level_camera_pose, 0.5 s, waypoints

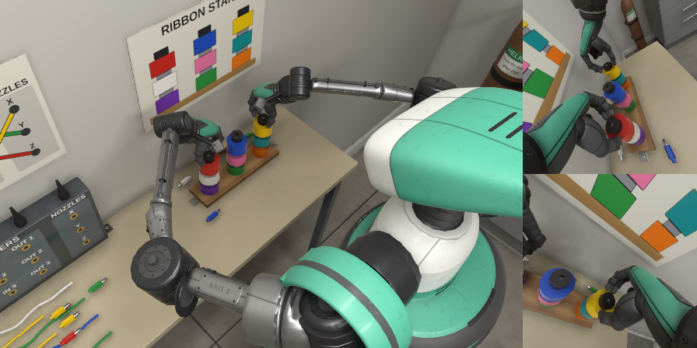R 65 918 889, 1 100 0, -60 1 80, 40, tips 15 20 124, 24 75 125, 7 74 126, -10 40 66, -21 39 59. L -76 918 748, 0 100 -1, -49 -1 -87, 40, tips 15 -19 124, 24 -74 125, 6 -74 125, -10 -40 66, -21 -39 60. Base. Camera 1081, 5 80 60, 100 -7 0
R516730472501600500440501580040t500500500i500500500m500500500r500500500l500500500 L481730437500600499451499413040t500500500i500500500m500500500r500500500l500500500 B500500500

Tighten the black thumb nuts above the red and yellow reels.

R517730472501600500400501496040r500500499 L482729437500600499543499410040i500502500r500500499l500500499
